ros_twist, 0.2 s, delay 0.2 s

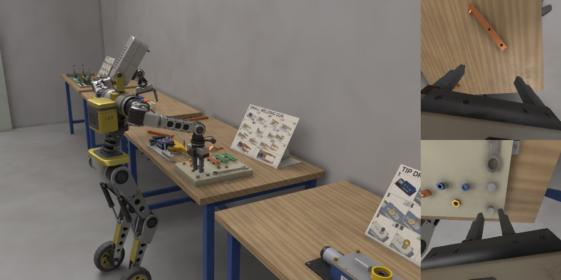R 157 -587 930, 0 1 -100, 9 -100 -1, 32. L 434 383 1059, 19 -17 -97, -76 60 -26, 110. Base. Camera -924 -2087 1664, 58 76 -30, 79 -61 0

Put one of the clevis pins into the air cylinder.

right_twist: {linear: {x: -0.003, y: 0.001, z: -0.071}, angular: {x: 0.00, y: 0.00, z: 0.00}}
right_gripper: {position: 0.032}
left_twist: {linear: {x: 0.000, y: 0.000, z: 0.000}, angular: {x: 0.00, y: 0.00, z: 0.00}}
left_gripper: {position: 0.110}
cmd_vel: {linear: {x: 0.000, y: 0.000}, angular: {z: 0.00}}
